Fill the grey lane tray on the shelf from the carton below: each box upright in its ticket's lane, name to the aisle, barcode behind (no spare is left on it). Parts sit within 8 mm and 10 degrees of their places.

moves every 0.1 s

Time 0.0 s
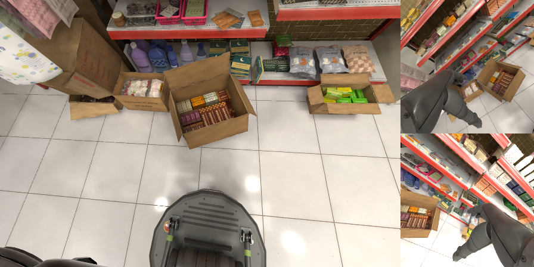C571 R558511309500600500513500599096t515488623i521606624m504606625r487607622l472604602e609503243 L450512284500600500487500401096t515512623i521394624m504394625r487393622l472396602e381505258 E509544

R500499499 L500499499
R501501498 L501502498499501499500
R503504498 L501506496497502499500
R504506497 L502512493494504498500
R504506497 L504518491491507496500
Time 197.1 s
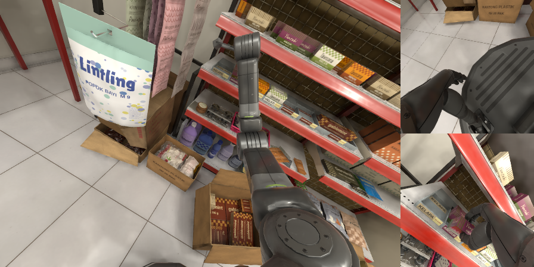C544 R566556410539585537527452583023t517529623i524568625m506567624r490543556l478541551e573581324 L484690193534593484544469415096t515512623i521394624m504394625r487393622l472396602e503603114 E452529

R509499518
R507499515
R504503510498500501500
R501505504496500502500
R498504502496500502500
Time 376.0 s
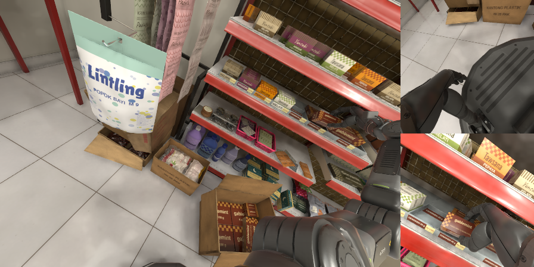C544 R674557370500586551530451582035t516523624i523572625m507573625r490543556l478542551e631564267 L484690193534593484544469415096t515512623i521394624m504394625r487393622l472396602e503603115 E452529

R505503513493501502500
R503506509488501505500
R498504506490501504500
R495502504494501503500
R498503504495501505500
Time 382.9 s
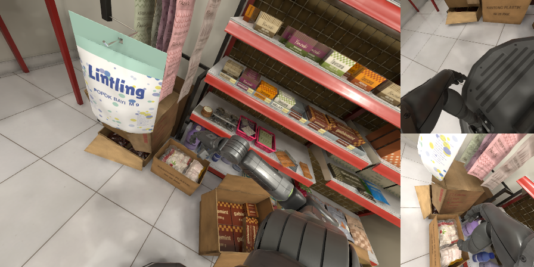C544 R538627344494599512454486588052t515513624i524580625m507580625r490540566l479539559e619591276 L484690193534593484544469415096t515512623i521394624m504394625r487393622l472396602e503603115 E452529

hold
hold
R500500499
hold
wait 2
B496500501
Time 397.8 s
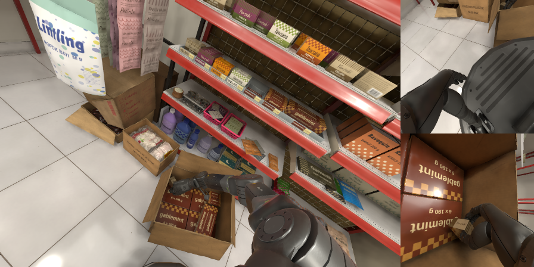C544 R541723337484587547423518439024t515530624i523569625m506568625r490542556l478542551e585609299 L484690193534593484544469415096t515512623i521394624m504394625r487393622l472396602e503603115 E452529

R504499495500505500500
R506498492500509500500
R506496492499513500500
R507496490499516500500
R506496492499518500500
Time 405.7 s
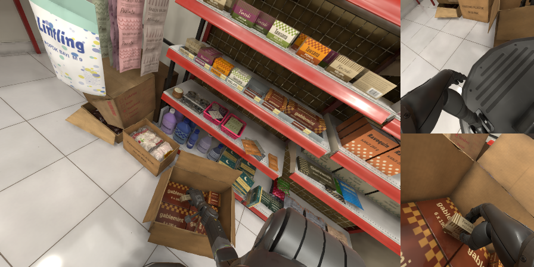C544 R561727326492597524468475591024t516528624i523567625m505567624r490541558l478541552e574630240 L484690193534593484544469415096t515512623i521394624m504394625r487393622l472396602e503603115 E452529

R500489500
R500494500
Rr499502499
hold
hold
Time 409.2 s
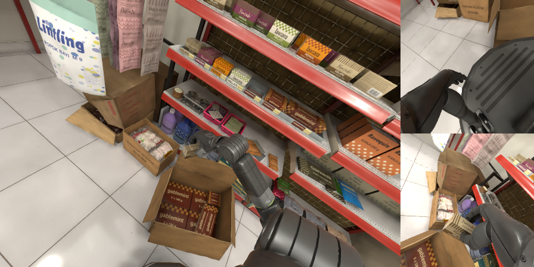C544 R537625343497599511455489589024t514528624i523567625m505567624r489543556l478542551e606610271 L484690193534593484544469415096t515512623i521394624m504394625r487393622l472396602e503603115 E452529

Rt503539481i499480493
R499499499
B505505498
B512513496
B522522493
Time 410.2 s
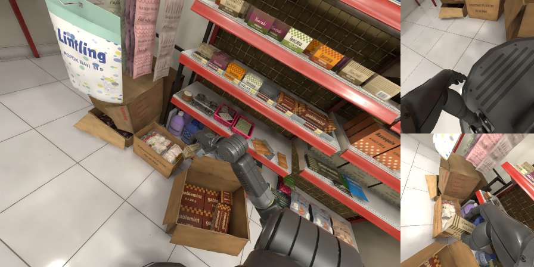C544 R537625343497599511455488589023t512528624i525566625m507568625r489543556l478542551e608611271 L484690193534593484544469415096t515512623i521394624m504394625r487393622l472396602e507603115 E452529

B547547485
Rt507539482 B545545485
B541541486
B534535488
Rt507539481 B527528491
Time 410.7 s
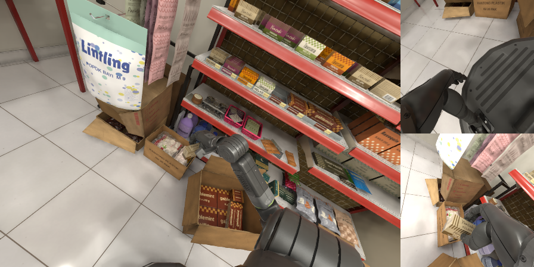C544 R537625343497599511456489589024t513528624i525566625m507568625r489543556l478542551e608610271 L484690193534593484544469415096t515512623i521394624m504394625r487393622l472396602e506603115 E452529

B520520494
B510510497
B507503498
Rt508539481 B515501495
B530502490
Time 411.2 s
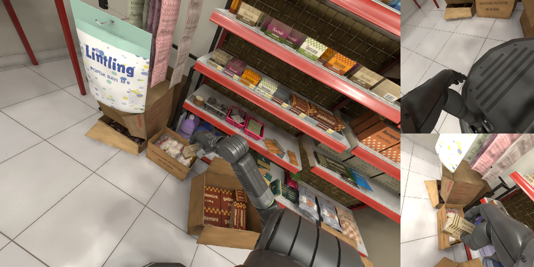C544 R536625343496599512455488589024t514528624i525566625m507567625r489543556l478542551e605611271 L483690193533593484544470415096t515512623i521394624m504394625r487393622l472396602e504604115 E452529

B544504485
B554505482
B560505480
B561504480
B558504481
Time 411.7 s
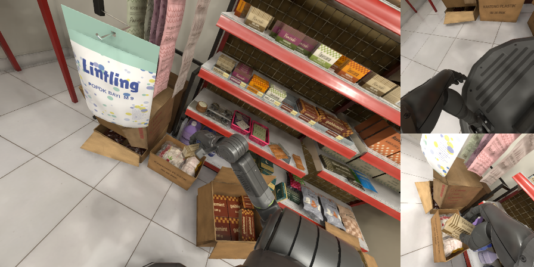C544 R537625343497599511456489589024t516528624i525566625m507567625r489543556l478542551e608611269 L484690193534593484544469415096t515512623i521394624m504394625r487393622l472396602e506603112 E452529

B550504483
B538503487
B523502492
hold
hold
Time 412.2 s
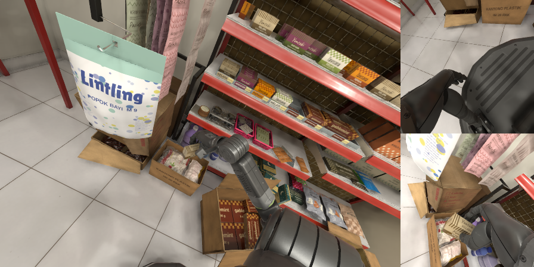C544 R537625342497599511456489589024t516528624i525566625m507567625r489543556l478542551e606610269 L484689192534593484544469415096t515512623i521394624m504394625r487393622l472396602e504603114 E452529

hold
hold
hold
hold
hold
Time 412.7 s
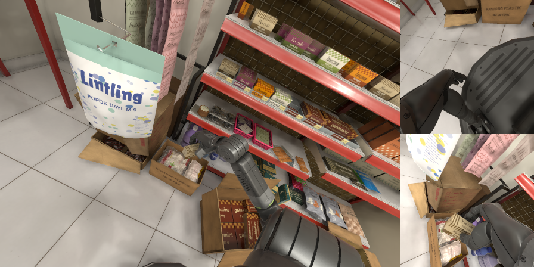C544 R537625343497599511456489589024t516528624i525566625m507567625r489543556l478542551e606611270 L484690193534593484544469415096t515512623i521394624m504394625r487393622l472396602e503603115 E452529

R502494502
R504488506
R509478513501501500500
R513468519502503500500
R519457525504507501500
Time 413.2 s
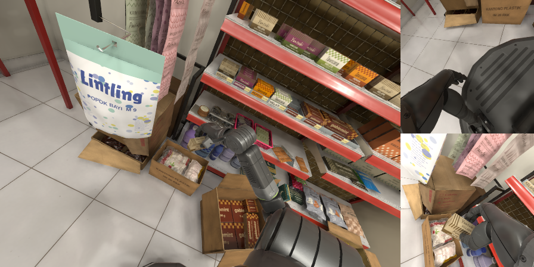C544 R541616349497599513458487590024t516528624i525566625m507567625r489543556l478542551e606608276 L484690193534593484544469415096t515512623i521394624m504394625r487393622l472396602e503603115 E452529

R522450528506510501500
R524446530508513500500
R523446530508515499500
R522445530509517499500
R521445530511518498500
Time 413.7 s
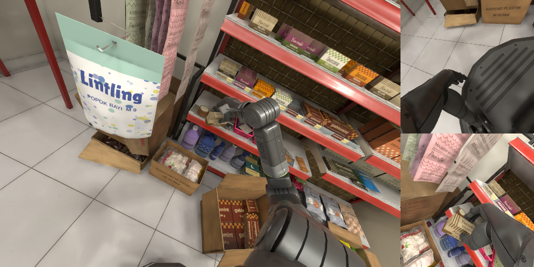C544 R553588366502596527482474595024t516528624i525566625m507567625r489543556l478542551e606598290 L484690193534593484544469415096t515512623i521394624m504394625r487393622l472396602e503603115 E452529

R519445530512519497500t507540480i496481493
R518445530513519497500
R517446530513519497500
R516450530513518496500
R513459528513516497500
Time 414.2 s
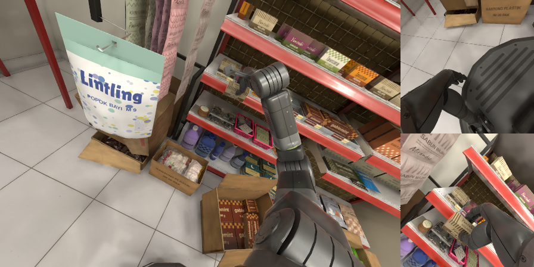C544 R563562383519588544511453588023t520528624i523567625m507566624r489543556l478542551e607578305 L484690193534593484544469415096t515512623i521394624m504394625r487393622l472396602e503603115 E452529

R511468526511513498500t502539481
R508480520507508498500
R505487513504505499500
R502494506
hold
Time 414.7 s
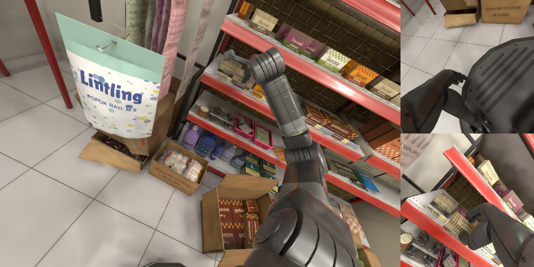C544 R566554391526583549520446582023t519528624i523567625m507566624r489543556l478542551e607566309 L484690193534593484544469415096t515512623i521394624m504394625r487393622l472396602e503603114 E452529

R500499499501500500500t500539481m499484493
hold
hold
hold
hold
R499498498
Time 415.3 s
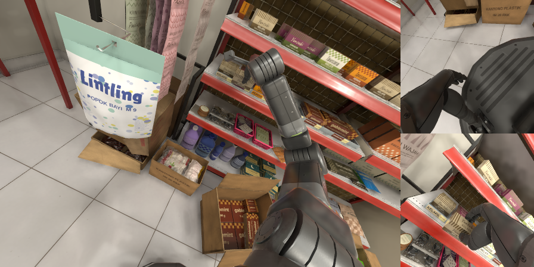C544 R567554391526583550520445581023t518528624i523567625m507566624r489543556l478542551e607566309 L484690193534593484544469415096t515512623i521394624m504394625r487393622l472396602e503603114 E452529

hold
hold
hold
R499497500500500501500t500539481
R498497502500499503500
R496498505501499506500e501497500
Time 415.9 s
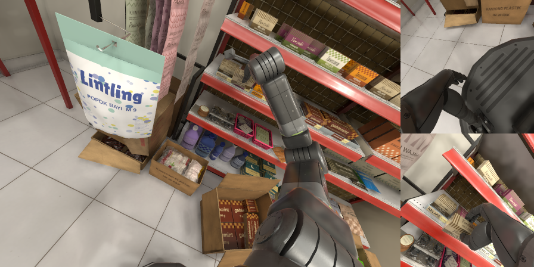C544 R566554391523584550521446581024t514529624i523567625m507567625r489543556l478542551e607566309 L484690193534593484544469415096t515512623i521394624m504394625r487393622l472396602e503603115 E452529

R494499507501499509500
R494499508502499510500t504538482m499481492
R492498509501499510500
R483499516501499507500
R475498523
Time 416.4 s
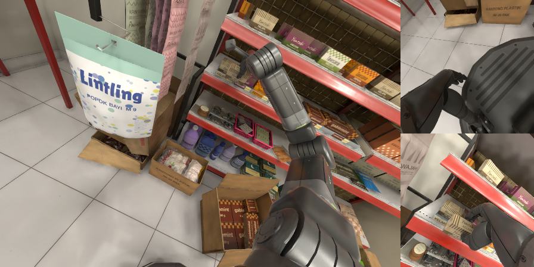C544 R561554397510585551528448581024t513529623i523567625m507568625r489543556l478542551e607560310 L484689192534593484544469415096t515512623i521394624m504394625r487393622l472396602e503603114 E452529

R477499527
R484499529
R493500529
R501500527t506538482m498480491
R506499523
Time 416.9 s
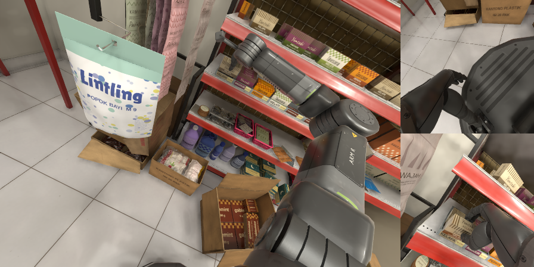C544 R555555413510585551528448581024t513529623i523567625m506568625r489543556l478542551e601532313 L484689192534593484544469415096t515512623i521394624m504394625r487393622l472396602e503603114 E452529

R507499518500499500500
R505503512496499501500
R503505507492499503500
R504504501
R505501498498500500500
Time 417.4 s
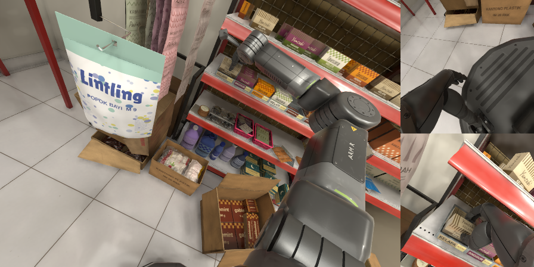C544 R557558418507589545528455585024t514529624i523567625m506568625r489543556l478542551e598529314 L484689192534593484544469415096t515512623i521394624m504394625r487393622l472396602e503603114 E452529

R503503499499500497500
R500505501498500494500
R497507501498500494500
R496506499499500496500
R497504498499500497500
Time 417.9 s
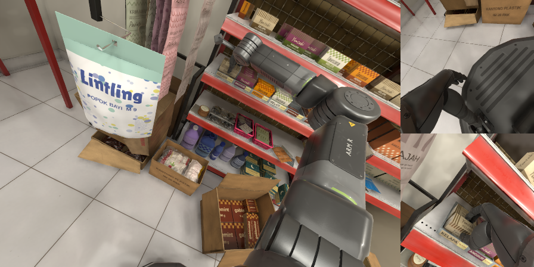C544 R556561418514589542525455586023t515529624i523567625m506567624r489543556l478542551e595527315 L484689192534593484544469415096t515512623i521394624m504394625r487393622l472396602e503603114 E452529

R497503497499500497500t503530488i499485495m500486494
Rt500511497i500495499m500495499
R498499498t499499500i500501500m500501500
Rt499499500m500502500
R499497499m500501500
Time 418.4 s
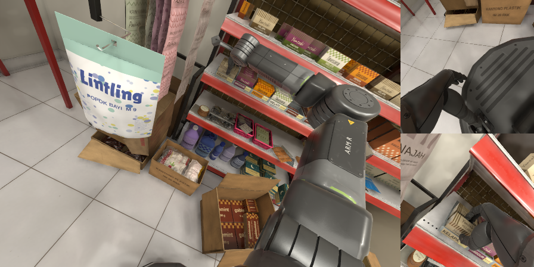C544 R556562418516590542524456586028t516526624i523569625m506569625r489543556l478542551e594527316 L484689192534593484544469415096t515512623i521394624m504394625r487393622l472396602e503603114 E452529

R500495499i500500499
R500494499502500499500t499496499i500504500m500504500
R501492500503500499500t499489499i500510500m500508500r500499502l500499501
R501493500503500499500t499493500i501507501m500505500r500498506l501497503
R501493500504500499500t500492501i501508501m500508501r500498504l500498503
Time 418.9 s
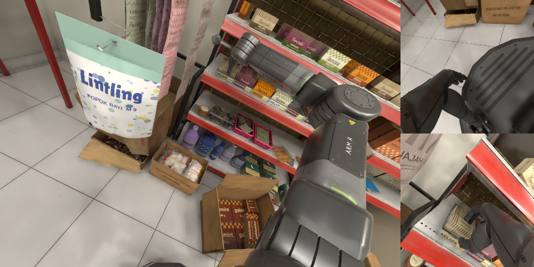C544 R556560418517588544523453585043t515518623i523577625m506575625r490542558l478541552e594526315 L484689192534593484544469415096t515512623i521394624m504394625r487393622l472396602e503603114 E452529

R500494499t500497501m500504500r501497504l501498505
R498495494502500500500i500501500r501498504l501499504
R495495487i500498500m501500500l501500503
R493496480r500500502l500500502
R491494477r500500502l500500502
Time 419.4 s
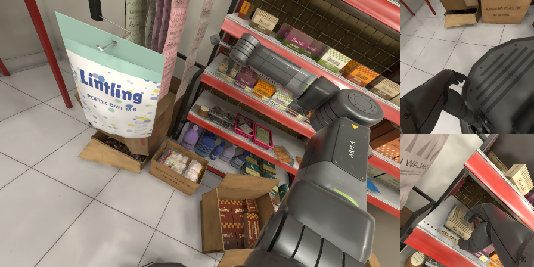C544 R554558414517586547523450583049t515515624i524579626m507579625r491539564l479539558e597528314 L484689192534593484544469415096t515512623i521394624m504394625r487393622l472396602e503603114 E452529

R492495480m500499500
R495496486
R498498493r499501501
hold
hold
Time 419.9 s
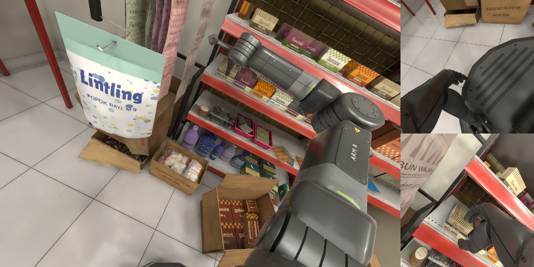C544 R552557409517587547523450584048t515515624i524578626m507578625r490540566l479539559e599529313 L484689192534593484544469415096t515512623i521394624m504394625r487393622l472396602e503603114 E452529

R498500493499498500500
R496503486498497500500
R493512478496494500500
R491523471494492499500
R488537464491490499500
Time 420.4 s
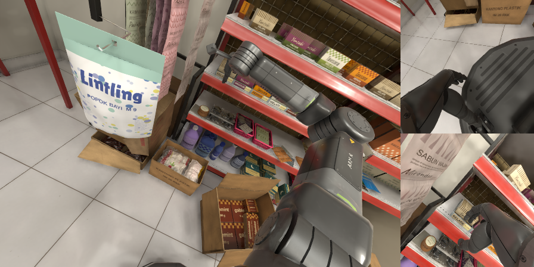C544 R549563400514589544516455588048t515515624i524578626m507578625r490540566l479539559e604537312 L484689192534593484544469415096t515512623i521394624m504394625r487393622l472396602e503603114 E452529

R487545460489489500500
R486550458488488500500e508581493
R486550458489487499500e503573488
R489550456490486499500e503562480
R490550455490485500500
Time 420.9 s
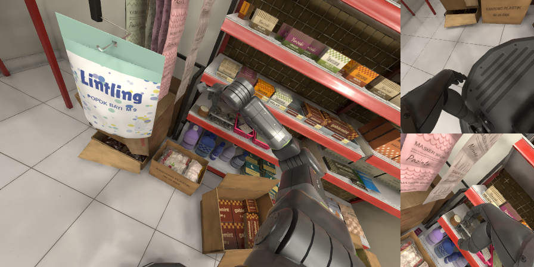C544 R542589379507596528495472596048t515515624i524578626m507578625r490540566l479539559e607572307 L484690193534593484544469415096t515512623i521394624m504394625r487393622l472396602e503603114 E452529

R492549455491484501500
R493549454492482501500
R495549454494481502500
R496549455495481503500
R496543460496484503500e512519455
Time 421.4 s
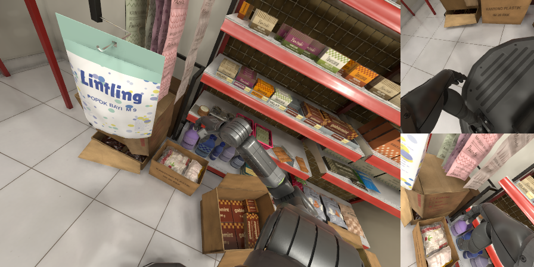C544 R538617353496599516462483591048t515515624i524578626m507578625r490540566l479539559e612595285 L484690193534593484544469415096t515512623i521394624m504394625r487393622l472396602e503603115 E452529

R496535467496488502500
R496524477497493501500
R497515486498496500500
R498506493
hold
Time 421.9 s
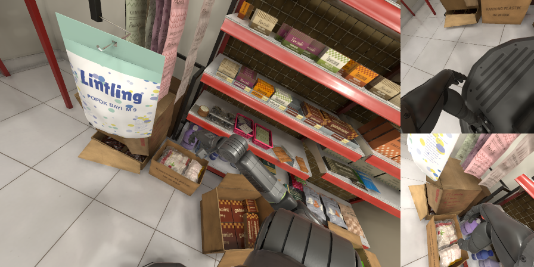C544 R537627344494599513454486588048t515515624i524578626m507578625r490540566l479539559e615598274 L484690193534593484544469415096t515512623i521394624m504394625r487393622l472396602e503603115 E452529

hold
hold
hold
R500499500
R500499501
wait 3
B496500501
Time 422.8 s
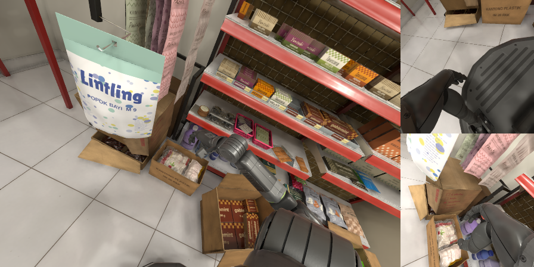C544 R537627345494599512454486588048t515515624i524578626m507578625r490540566l479539559e615598275 L484690193534593484544469415096t515512623i521394624m504394625r487393622l472396602e503603115 E452529

B486498503
B472496507
B458494510
B447493513
B441493514
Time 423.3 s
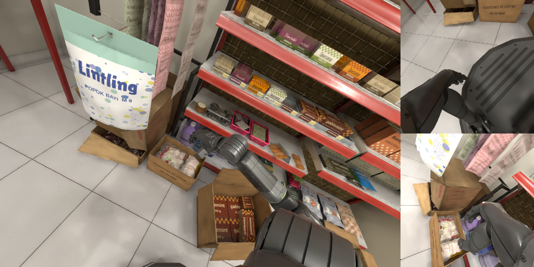C544 R537627344494599512454486588048t515515624i524578626m507578625r490540566l479539559e616598274 L484689192534593484544469415096t515512623i521394624m504394625r487393622l472396602e504603114 E452529

B439492515
B441492514
B447493513
B457495510
R498500500500500500500 B470496507
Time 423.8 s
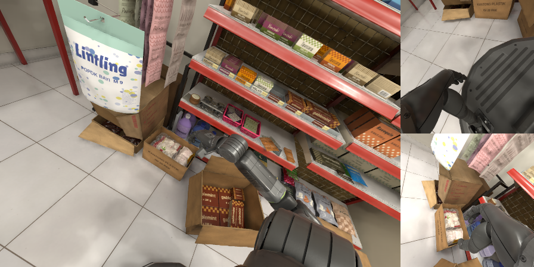C544 R536627345494599512454486588048t515515624i524578626m507578625r490540566l479539559e616598274 L484690193534593484544470415096t515512623i521394624m504394625r487393622l472396602e504603114 E452529

B485498504
B493497502
B492490502
B483480504
B474471507
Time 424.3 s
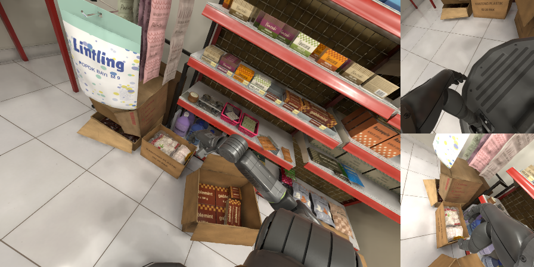C544 R538627345494599512454486588048t515515624i524578626m507578625r490540566l479539559e617598274 L485690193534593484544469415096t515512623i521394624m504394625r487393622l472396602e505603115 E452529

B467463509
B462456511
B458452511
B456450512
B456450512
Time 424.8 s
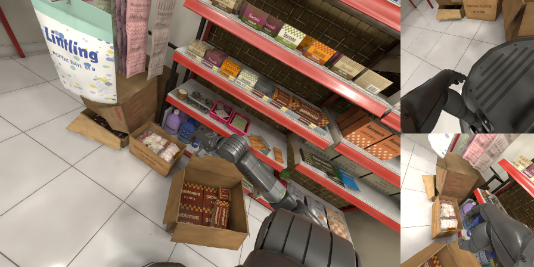C544 R537627345494599512454486588048t515515624i524578626m507578625r490540566l479539559e615598274 L484690193534593484544469415096t515512623i521394624m504394625r487393622l472396602e503603115 E452529

B457450512
B460454511
B464459510
B470467508
B478475506
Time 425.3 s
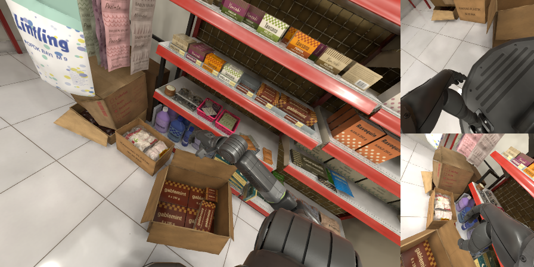C544 R536627345494599512454486588048t515515624i524578626m507578625r490540566l479539559e616598275 L483690193534593484544470415096t515512623i521394624m504394625r487393622l472396602e505603115 E452529

B486484503
hold
hold
hold
hold
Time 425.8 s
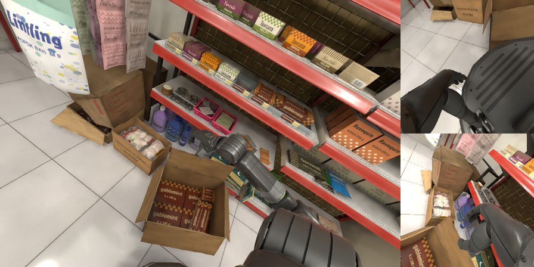C544 R537627345494599513454486588048t515515624i524578626m507578625r490540566l479539559e615598275 L484690193534593484544469415096t515512623i521394624m504394625r487393622l472396602e503603115 E452529

hold
hold
hold
R500501498500498499500
R502503497500494499500
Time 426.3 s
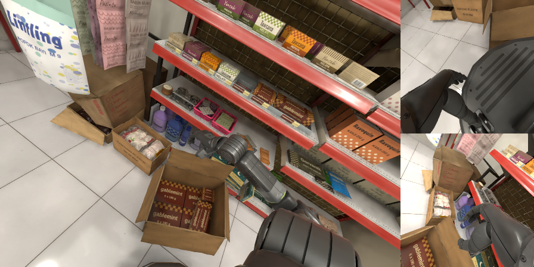C544 R537627344494599512452487587048t515515624i524578626m507578625r490540566l479539559e615598274 L484690193534593484544469415096t515512623i521394624m504394625r487393622l472396602e503603115 E452529

R504507495499489498500
R507512492497485497500
R510518488495481497500
R513522485493478497500t500502500i500498500m500498500
R515524483491477496500t501505500i500497500
